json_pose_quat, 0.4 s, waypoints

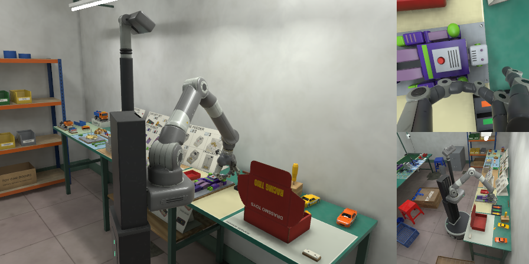R 532 347 854, 1 18 -98, 99 14 3, 0, tips 0 -11 154, 30 95 176, 0 5 156, -30 95 176. Base. Camera -300 -1116 1558, 40 89 -24, 91 -40 3
{"arm": {"position": [0.532, 0.347, 0.854], "rotation": [0.056, -0.653, -0.752, -0.069], "gripper": 0.000, "thumb": [0.000, -0.011, 0.154], "index": [0.030, 0.095, 0.176], "middle": [0.000, 0.005, 0.156], "ring": [-0.030, 0.095, 0.176]}, "base": [0.000, 0.000, 0.000]}

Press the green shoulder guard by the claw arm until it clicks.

{"arm": {"position": [0.532, 0.347, 0.860], "rotation": [0.059, -0.652, -0.753, -0.065], "gripper": 0.033, "thumb": [0.000, -0.031, 0.158], "index": [0.030, 0.122, 0.159], "middle": [0.000, 0.029, 0.160], "ring": [-0.030, 0.120, 0.161]}}
